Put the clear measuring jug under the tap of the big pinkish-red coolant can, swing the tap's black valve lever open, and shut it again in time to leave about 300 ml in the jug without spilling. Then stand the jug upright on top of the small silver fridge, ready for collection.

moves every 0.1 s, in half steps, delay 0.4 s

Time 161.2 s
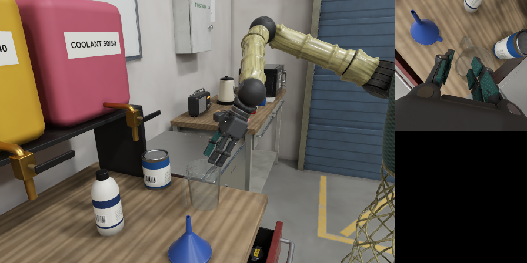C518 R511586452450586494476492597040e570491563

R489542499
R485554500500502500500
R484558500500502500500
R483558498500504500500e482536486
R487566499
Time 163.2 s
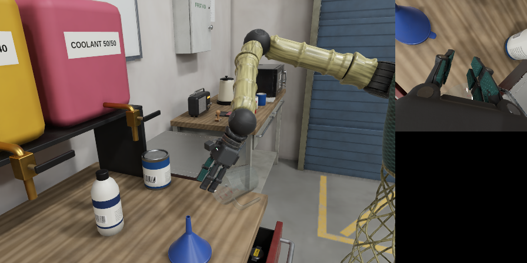C518 R505609452450586496479493598040e564504557

R505500497503488481500
R506500498503484472500
R508502498503480464500
R510502497503476458500
R510502497502476454500
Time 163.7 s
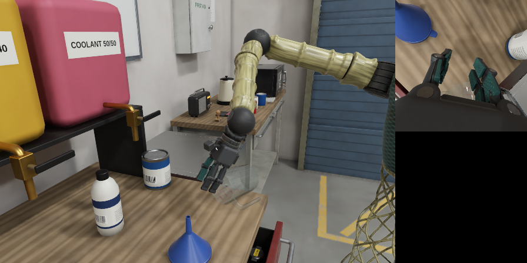C518 R505609452453588495477493597050e564503557

R511502495502476454500
R511502495505474455500
R512502497505474455500
R512502497503476456500
R512502497503476456500
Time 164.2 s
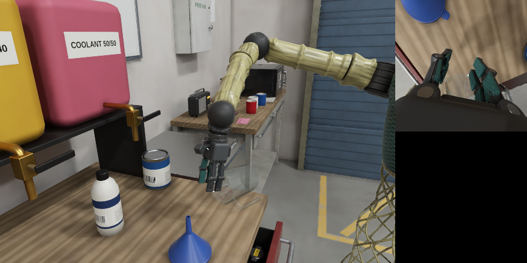C518 R507609452486599493458501591050e562508557

R512502497505476455500
R510500497505474455500
R510502497505474457500
R512500499505476457500
R510500499504478462500
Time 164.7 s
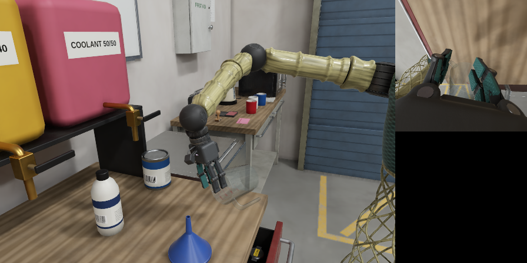C518 R510610451529596498442519579050e557519547

R508500498504480468500
R506502498504486476500
R504500499502492485500
R502500501
hold
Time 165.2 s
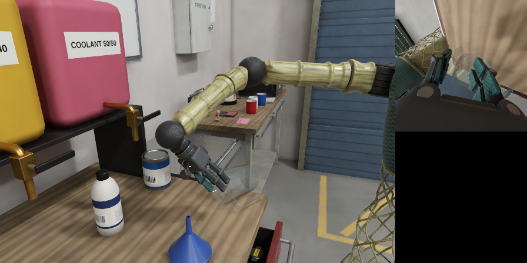C518 R512609451563577512438541566050e553531530

hold
hold
hold
hold
hold
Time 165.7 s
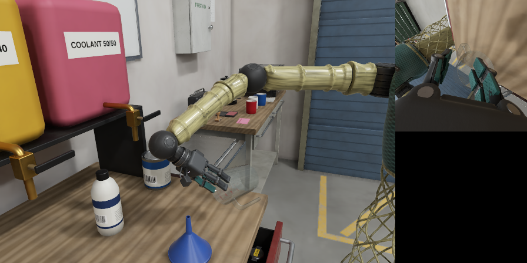C518 R513610451571568517439548563050e553536523

R500502500
hold
hold
hold
R507502502
R516506506
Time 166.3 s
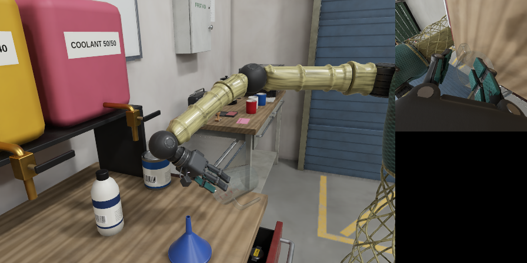C518 R513610451571568517439548563050e553536523

R524512514502498499500
R530514519
R532516519
R533516516
R533516516
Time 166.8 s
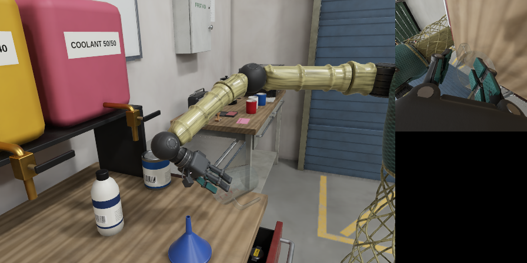C518 R515611452571568518438548563050e553535525

R531516517
R525512516
R517508510
R507504504
hold
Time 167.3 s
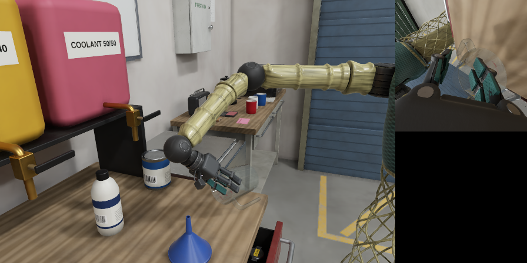C518 R524616457571568519438547562050e553535533

R502500499
hold
R502498499500498500460
R499498498500498500460
R499500498500500500460
R502500499500500500473
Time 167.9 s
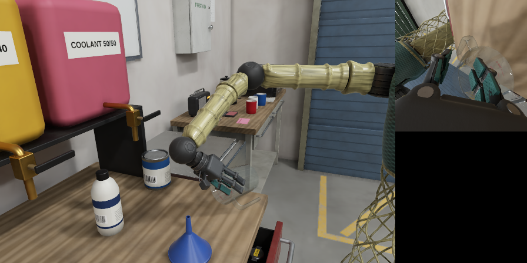C518 R527617459571568519438547563050e554535538

R501504502501500502500
hold
hold
hold
R496492499500502508500
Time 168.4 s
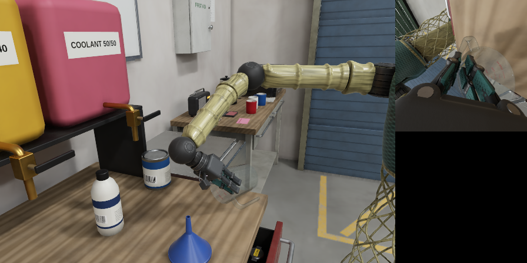C518 R527617459572567519438549562012e554535537

R487482497499506513500
R476464496499510521500
R469452494498514525500
R463446491497518530500e511454532
R458450490498520533500e510458530
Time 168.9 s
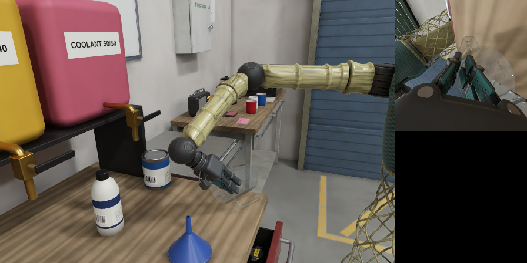C518 R527617458571568518438548562011e554535537

R458456490499520535500e511456528
R463466493497520536500e515454533
R467472492497520536500
R467472492497520536500
R471478493497520536500
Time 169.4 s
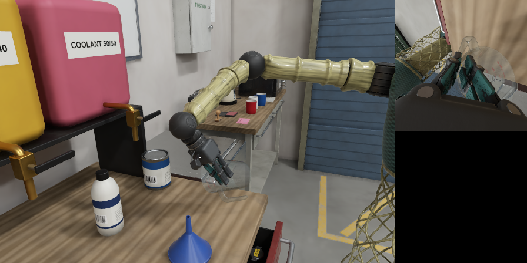C518 R518606457553585507437534569011e556524546

R473480493497522536500
R477482492497522536500
R479484491499520535500
R481486491499520535500
R483486490497520536500
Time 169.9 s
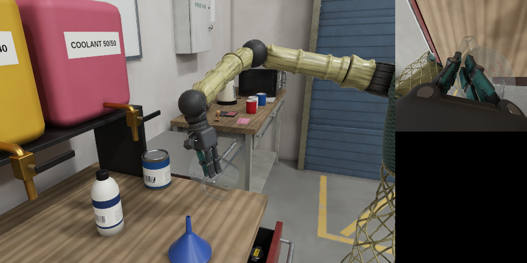C518 R508599455521598495442516580011e560513555

R485488490497520536500
R487490491497520536500e508474498
R489492488497522536500
R491498488497522536500
R490498486499520535500
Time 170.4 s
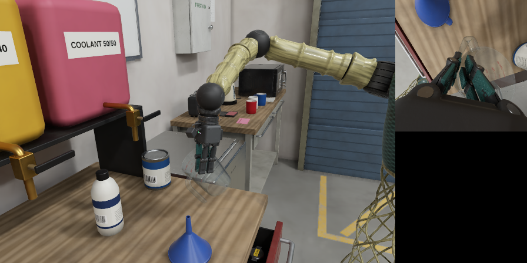C518 R502595452485598490455502589011e565503559

R492500486499520535500
R494502485498520533500
R496502486497516530500
R497502490499512521500
R498502494501508512500
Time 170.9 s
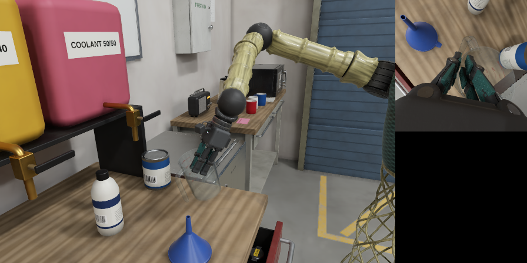C518 R499594449451587491473494596011e566497557

R501500498502504506500
hold
hold
hold
R488498501502502499500
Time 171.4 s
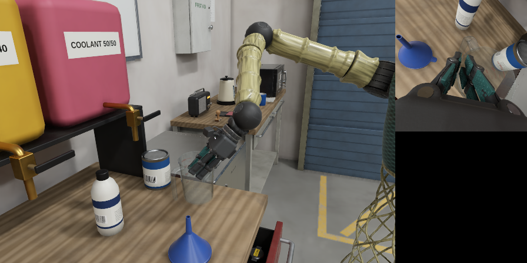C518 R497595446432573497488493599011e564497550

R472498503502504499500
R448498505502508501500
R425496507501512502500
R407496508501514502500
R397496510501516502500
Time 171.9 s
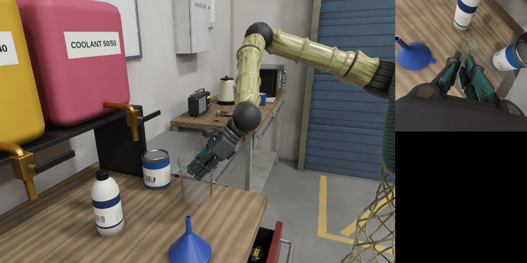C518 R495595446432573498489492599011e564497550

R393496511501516502500
R394494513499516502500
R402502511499514502500
R408510512501514502500
R434526507501510502500
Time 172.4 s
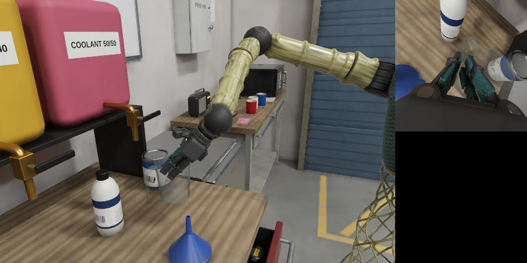C518 R472595449432573506502493600011e561501543

R460538504501506502500
R484536502
R499526502
R502512501
R502504499502502499500
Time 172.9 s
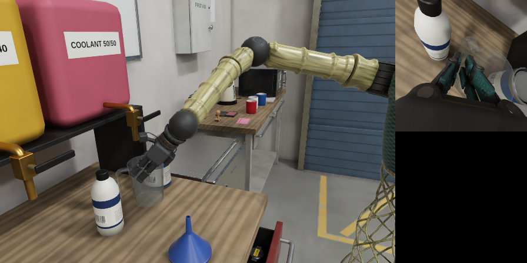C518 R448600451433573513513495599011e557511532

R502500499
hold
R502502499500500500540
R502502499500500500540
R502502499500498500540
